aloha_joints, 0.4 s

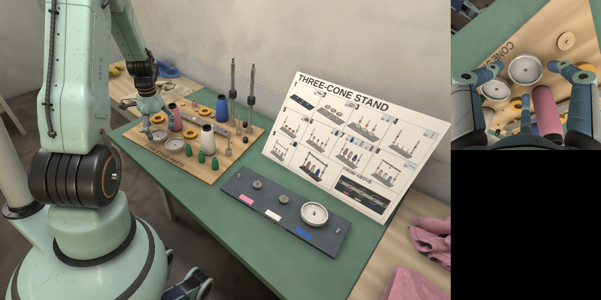R joints -32 20 119 -10 32 20, 331 225 837, 0 1 -100, 94 35 0, 81, tips 0 -49 147, 42 24 146, -42 24 146. Torso joints 210. Base. Camera -157 -409 1397, 62 42 -66, 55 -84 -1
[-0.561, 0.358, 2.075, -0.171, 0.560, 0.346, 0.57, 0.000, -0.049, 0.147, 0.042, 0.024, 0.146, -0.042, 0.024, 0.146, 0.210, 0.000, 0.000, 0.000]

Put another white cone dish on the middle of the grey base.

[-0.558, 0.409, 2.082, -0.187, 0.503, 0.362, 0.57, 0.000, -0.050, 0.147, 0.042, 0.024, 0.146, -0.043, 0.025, 0.146, 0.210, 0.000, 0.000, 0.000]
